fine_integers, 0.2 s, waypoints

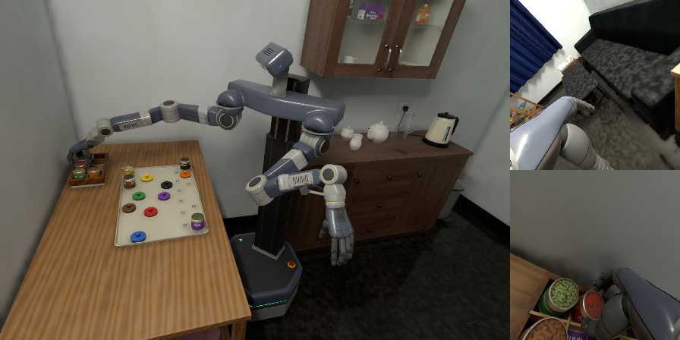R 497 -766 66, 5 -10 -99, 58 -81 11, 43, tips 15 15 124, 24 73 125, 6 73 125, -10 43 56, -22 41 51. L 421 415 146, 0 -1 -100, -77 -64 0, 96, tips 15 12 123, 21 -106 124, 4 -106 125, -13 -107 122, -28 -104 102. Base. Camera 1164 498 817, -77 -39 -50, -50 86 9
49689,-76613,6572,28896,9288,288,4288,1544,1542,12428,2381,7346,12511,577,7313,12528,-979,4262,5581,-2193,4130,5094,42109,41497,14564,28423,-13257,21,9600,1504,1199,12309,2110,-10567,12423,401,-10620,12530,-1255,-10690,12154,-2815,-10437,10222,0,0,0

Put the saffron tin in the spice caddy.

49668,-76585,6530,28898,9288,281,2839,1594,2492,12328,2331,6946,12461,577,6763,12378,-996,4199,5629,-2159,4132,5096,42115,41484,14565,28415,-13253,28,9600,1504,1199,12309,2110,-10567,12423,401,-10620,12530,-1255,-10690,12154,-2815,-10437,10222,0,0,0
